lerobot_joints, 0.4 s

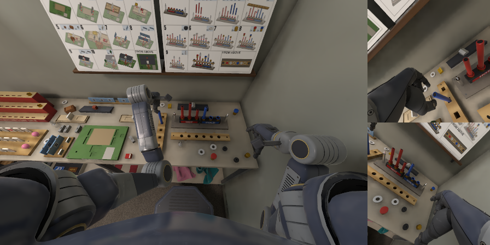R joints 96 20 -71 142 32 -107 1, 330 -273 231, 0 0 -100, 100 0 0, 72, tips 15 -12 123, 15 106 124, 6 43 74, -10 40 67, -22 39 60. L joints -38 34 44 97 -17 -84 -14, 549 162 174, 0 0 -100, -100 1 0, 21, tips 14 -21 124, 15 -72 125, 6 -43 74, -10 -40 66, -21 -39 60. Torso joints 651. Base. Camera 104 1 700, 56 2 -83, 3 -100 0
{"right_j1.pos": 95.7, "right_j2.pos": 19.7, "right_j3.pos": -70.7, "right_j4.pos": 141.8, "right_j5.pos": 31.9, "right_j6.pos": -106.9, "right_j7.pos": 0.9, "right_grip.pos": 75, "right_thumb_x.pos": 15.1, "right_thumb_y.pos": -12.3, "right_thumb_z.pos": 123.0, "right_index_x.pos": 15.3, "right_index_y.pos": 105.5, "right_index_z.pos": 123.8, "right_middle_x.pos": 6.0, "right_middle_y.pos": 43.3, "right_middle_z.pos": 74.0, "right_ring_x.pos": -9.7, "right_ring_y.pos": 39.8, "right_ring_z.pos": 66.6, "right_little_x.pos": -21.6, "right_little_y.pos": 39.3, "right_little_z.pos": 59.7, "left_j1.pos": -37.9, "left_j2.pos": 34.1, "left_j3.pos": 44.2, "left_j4.pos": 97.5, "left_j5.pos": -17.5, "left_j6.pos": -84.1, "left_j7.pos": -13.7, "left_grip.pos": 22, "left_thumb_x.pos": 14.4, "left_thumb_y.pos": -21.4, "left_thumb_z.pos": 124.2, "left_index_x.pos": 14.9, "left_index_y.pos": -72.4, "left_index_z.pos": 125.2, "left_middle_x.pos": 6.4, "left_middle_y.pos": -43.3, "left_middle_z.pos": 74.0, "left_ring_x.pos": -10.0, "left_ring_y.pos": -40.0, "left_ring_z.pos": 66.0, "left_little_x.pos": -21.1, "left_little_y.pos": -39.2, "left_little_z.pos": 59.6, "t1.pos": 650.8, "forward.pos": 0.0, "left.pos": 0.0, "turn_left.pos": 0.0}

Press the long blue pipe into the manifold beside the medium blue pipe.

{"right_j1.pos": 95.7, "right_j2.pos": 19.7, "right_j3.pos": -70.7, "right_j4.pos": 141.8, "right_j5.pos": 31.9, "right_j6.pos": -106.9, "right_j7.pos": 0.9, "right_grip.pos": 74, "right_thumb_x.pos": 14.9, "right_thumb_y.pos": -12.0, "right_thumb_z.pos": 123.1, "right_index_x.pos": 15.6, "right_index_y.pos": 105.6, "right_index_z.pos": 124.2, "right_middle_x.pos": 6.0, "right_middle_y.pos": 43.3, "right_middle_z.pos": 73.9, "right_ring_x.pos": -9.8, "right_ring_y.pos": 39.8, "right_ring_z.pos": 66.4, "right_little_x.pos": -21.5, "right_little_y.pos": 39.3, "right_little_z.pos": 59.6, "left_j1.pos": -38.6, "left_j2.pos": 32.3, "left_j3.pos": 44.6, "left_j4.pos": 96.7, "left_j5.pos": -17.0, "left_j6.pos": -82.0, "left_j7.pos": -12.5, "left_grip.pos": 16, "left_thumb_x.pos": 15.4, "left_thumb_y.pos": -26.4, "left_thumb_z.pos": 124.2, "left_index_x.pos": 14.9, "left_index_y.pos": -68.4, "left_index_z.pos": 125.2, "left_middle_x.pos": 6.3, "left_middle_y.pos": -43.6, "left_middle_z.pos": 73.7, "left_ring_x.pos": -10.0, "left_ring_y.pos": -40.0, "left_ring_z.pos": 66.1, "left_little_x.pos": -21.4, "left_little_y.pos": -39.3, "left_little_z.pos": 58.9, "t1.pos": 650.8, "forward.pos": 0.0, "left.pos": 0.0, "turn_left.pos": 0.0}
